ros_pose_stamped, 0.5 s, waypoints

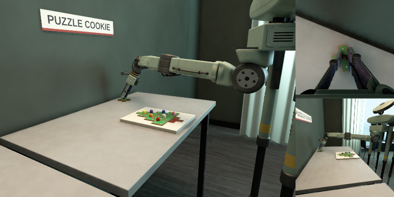R 882 -442 38, 48 5 -87, 10 -99 0, 17. Base. Camera 421 811 336, 22 -95 -24, -97 -23 0
pose: {position: {x: 0.8816, y: -0.4424, z: 0.0381}, orientation: {x: -0.967, y: -0.051, z: -0.251, w: 0.011}}
gripper: {position: 0.0171}
base: {forward: 0.0000, left: 0.0000, turn_left: 0.000}

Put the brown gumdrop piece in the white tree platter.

pose: {position: {x: 0.8768, y: -0.4370, z: 0.0618}, orientation: {x: -0.966, y: -0.059, z: -0.251, w: 0.013}}
gripper: {position: 0.0132}
